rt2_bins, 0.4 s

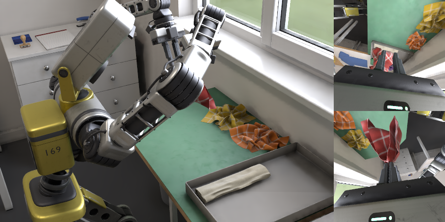R 410 -53 378, 0 58 -82, -100 0 0, 2. L 409 68 332, 4 -42 -91, 100 10 0, 20. Base. Camera -143 -1078 875, 35 79 -50, 90 -43 -5

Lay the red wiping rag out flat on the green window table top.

0 128 128 128 128 128 128 246 127 132 130 126 128 131 186 128 128 128
